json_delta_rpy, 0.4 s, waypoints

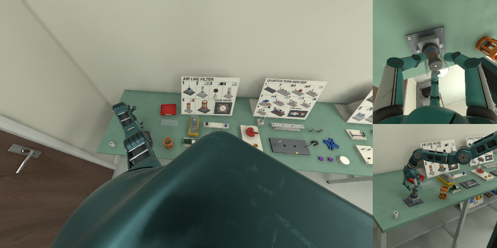R 579 -170 958, -25 4 -97, -95 15 26, 45, tips 0 -31 153, 27 15 153, -27 15 153. Base. Camera 69 -54 1718, 29 -40 -87, -81 -59 0

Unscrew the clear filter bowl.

{"arm": {"position": {"x": -1.1, "y": 1.1, "z": 0.2}, "rotation": {"roll": -0.1, "pitch": -0.1, "yaw": 13.7}, "grip": 0.18, "thumb": {"thumb_x": 0.0, "thumb_y": 12.5, "thumb_z": -4.5}, "index": {"index_x": -16.4, "index_y": -9.2, "index_z": -7.6}, "middle": {"middle_x": 16.6, "middle_y": -9.3, "middle_z": -6.7}}}
